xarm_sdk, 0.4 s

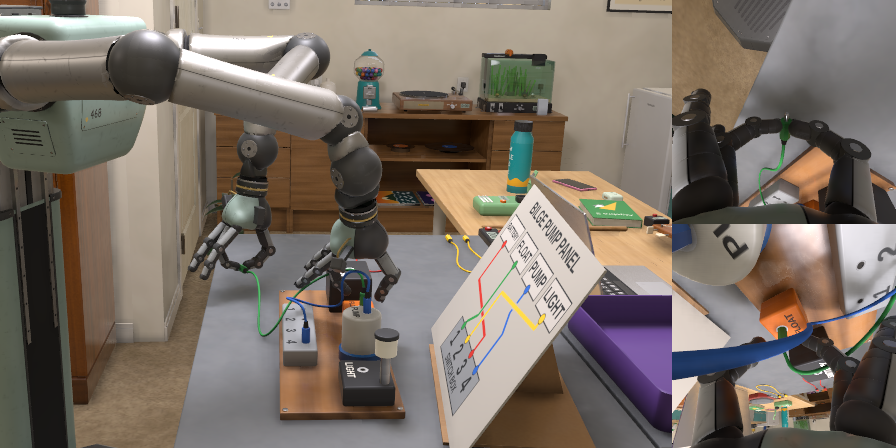R 661 -115 83, -1 35 -94, -100 5 3, 41, tips 0 -30 145, 23 102 130, 0 28 147, -23 102 129. L 392 3 45, -9 -15 -98, 67 72 -17, 5, tips 0 14 128, 23 -85 142, 0 -9 130, -23 -80 144. Base. Camera 953 -1317 551, -26 92 -28, 96 28 3
right.set_servo_cartesian([660.7, -114.8, 82.9, 178.0, 20.2, -93.7])
right.set_gripper_position(273)
right.move_thumb(0.0, -30.2, 144.6)
right.move_index(23.0, 102.2, 129.6)
right.move_middle(0.0, 28.1, 146.8)
right.move_ring(-23.0, 102.3, 129.3)
left.set_servo_cartesian([391.6, 3.1, 44.6, -170.0, 1.8, 137.5])
left.set_gripper_position(35)
left.move_thumb(0.0, 13.9, 128.2)
left.move_index(23.0, -85.4, 141.9)
left.move_middle(0.0, -9.1, 130.4)
left.move_ring(-23.0, -80.2, 144.0)
base.move(0.0, 0.0, 0.0)

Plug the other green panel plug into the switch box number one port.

right.set_servo_cartesian([648.4, -124.8, 125.7, 179.6, 21.2, -88.3])
right.set_gripper_position(270)
right.move_thumb(0.0, -30.0, 144.6)
right.move_index(23.0, 102.6, 129.4)
right.move_middle(0.0, 28.4, 146.9)
right.move_ring(-23.0, 102.3, 129.2)
left.set_servo_cartesian([413.8, -13.2, 73.8, -163.7, 12.3, 126.7])
left.set_gripper_position(0)
left.move_thumb(0.0, -3.3, 115.9)
left.move_index(23.0, -82.4, 143.9)
left.move_middle(0.0, 18.3, 107.7)
left.move_ring(-23.0, -77.3, 144.8)
base.move(0.1, 0.0, 0.0)
